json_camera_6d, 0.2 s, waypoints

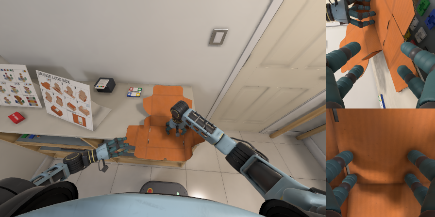R 78 141 692, 0 62 78, -100 -4 3, 70, tips 19 -43 131, 19 43 131, -19 43 131, -19 -43 131. L -207 199 593, 84 -19 51, -26 67 69, 51, tips 19 33 131, 19 -34 131, -19 -33 131, -19 33 131. Base. Head 4 52. Camera 1447, 0 -62 -78
{"right": {"position": [0.078, 0.141, 0.692], "rotation": [-0.049, 0.784, -0.619, -0.999, -0.041, 0.028], "gripper": 0.070, "thumb": [0.019, -0.043, 0.131], "index": [0.019, 0.043, 0.131], "middle": [-0.019, 0.043, 0.131], "ring": [-0.019, -0.043, 0.131]}, "left": {"position": [-0.207, 0.199, 0.593], "rotation": [0.471, 0.716, -0.516, -0.264, 0.672, 0.692], "gripper": 0.051, "thumb": [0.019, 0.033, 0.131], "index": [0.019, -0.034, 0.131], "middle": [-0.019, -0.033, 0.131], "ring": [-0.019, 0.033, 0.131]}, "base": [0.000, 0.000, 0.000], "head": [0.069, 0.902]}

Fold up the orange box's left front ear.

{"right": {"position": [0.078, 0.149, 0.699], "rotation": [-0.051, 0.782, -0.621, -0.999, -0.041, 0.029], "gripper": 0.071, "thumb": [0.019, -0.042, 0.131], "index": [0.019, 0.046, 0.132], "middle": [-0.019, 0.043, 0.131], "ring": [-0.019, -0.043, 0.131]}, "left": {"position": [-0.220, 0.249, 0.616], "rotation": [0.547, 0.657, -0.518, -0.195, 0.702, 0.685], "gripper": 0.050, "thumb": [0.019, 0.033, 0.131], "index": [0.019, -0.034, 0.131], "middle": [-0.019, -0.033, 0.131], "ring": [-0.019, 0.033, 0.131]}, "base": [0.000, 0.000, 0.000], "head": [0.069, 0.902]}
